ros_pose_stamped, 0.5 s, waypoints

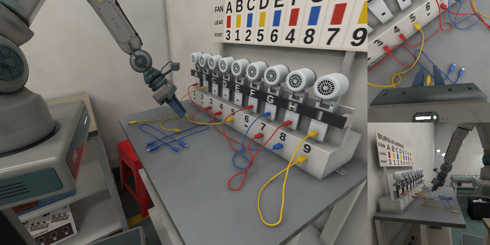R 489 133 886, 49 -26 -83, -46 -89 0, 22. Camera 310 -468 1173, 26 85 -46, 94 -32 -7
pose: {position: {x: 0.4894, y: 0.1335, z: 0.8863}, orientation: {x: 0.930, y: -0.226, z: 0.281, w: 0.071}}
gripper: {position: 0.0217}

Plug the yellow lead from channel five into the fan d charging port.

pose: {position: {x: 0.4599, y: 0.1542, z: 0.8550}, orientation: {x: 0.903, y: -0.310, z: 0.281, w: 0.098}}
